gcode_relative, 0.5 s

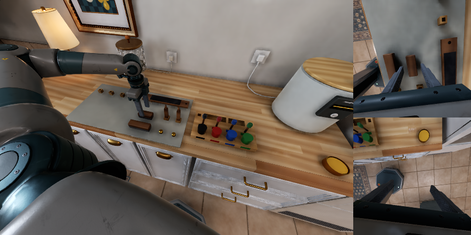R 370 -424 1226, 0 0 -100, 0 -100 0, 128. L 458 439 985, 0 0 -100, 97 25 0, 59. Base. Head 30 50. Camera 120 39 1503, 56 32 -77, 50 -87 0

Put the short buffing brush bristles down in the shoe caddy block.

T2 G91 G1 X-0.8 Y-0.7 Z-26.2 A0.0 B0.0 C0.0 S54.5
